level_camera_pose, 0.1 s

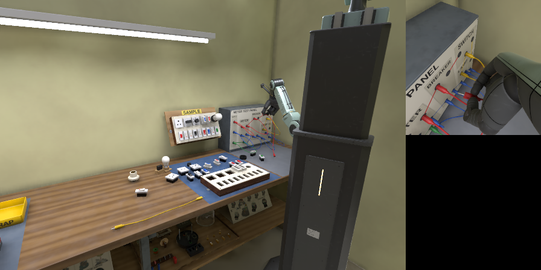R 445 284 1578, -45 88 16, 72 25 65, 0, tips 23 41 128, 25 66 131, 8 54 76, -13 51 68. Base. Camera 551, 0 26 96, 100 0 0
R611571644455588516572525565000t500500500i500500500m500500500r500500500 B500500500

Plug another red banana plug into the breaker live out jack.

R615580654458588520580526554000t500507497i501494497r500499500
